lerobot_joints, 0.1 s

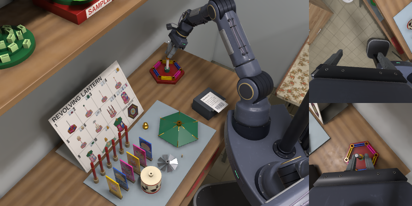R joints 59 35 -21 78 -135 -57 -113, 317 -662 139, 48 11 -87, 22 -98 0, 26. L joints 13 4 -9 88 -18 82 -20, 373 426 374, 0 0 -100, 0 -100 0, 110. Torso joints 578. Base. Camera 603 616 1257, -11 -64 -76, -99 15 1
{"right_j1.pos": 58.8, "right_j2.pos": 34.7, "right_j3.pos": -20.8, "right_j4.pos": 77.8, "right_j5.pos": -135.3, "right_j6.pos": -56.6, "right_j7.pos": -113.4, "right_grip.pos": 23, "left_j1.pos": 12.9, "left_j2.pos": 3.8, "left_j3.pos": -8.8, "left_j4.pos": 87.6, "left_j5.pos": -18.2, "left_j6.pos": 81.5, "left_j7.pos": -20.0, "left_grip.pos": 100, "t1.pos": 578.0, "forward.pos": 0.0, "left.pos": 0.0, "turn_left.pos": 0.0}

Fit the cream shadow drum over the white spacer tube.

{"right_j1.pos": 55.8, "right_j2.pos": 32.0, "right_j3.pos": -21.8, "right_j4.pos": 75.5, "right_j5.pos": -137.0, "right_j6.pos": -59.5, "right_j7.pos": -108.4, "right_grip.pos": 31, "left_j1.pos": 12.9, "left_j2.pos": 3.8, "left_j3.pos": -8.8, "left_j4.pos": 87.6, "left_j5.pos": -18.2, "left_j6.pos": 81.5, "left_j7.pos": -20.0, "left_grip.pos": 100, "t1.pos": 578.0, "forward.pos": 0.0, "left.pos": -0.1, "turn_left.pos": 0.0}
